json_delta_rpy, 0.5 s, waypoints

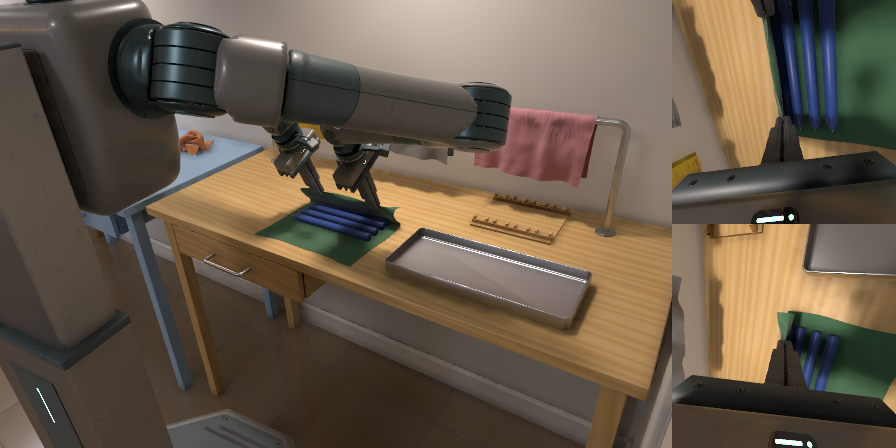R 565 -257 863, 42 -5 -90, -90 12 -43, 2. L 587 -81 864, 42 -6 -90, -90 12 -43, 2. Base. Camera -428 -751 1419, 75 46 -48, 48 -87 -8

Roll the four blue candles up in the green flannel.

{"right": {"position": {"x": -34.2, "y": 4.5, "z": -5.0}, "rotation": {"roll": -1.2, "pitch": -7.2, "yaw": 0.1}, "grip": 0.03}, "left": {"position": {"x": -33.4, "y": 4.7, "z": -3.8}, "rotation": {"roll": -0.7, "pitch": -7.0, "yaw": 0.0}, "grip": 0.03}}
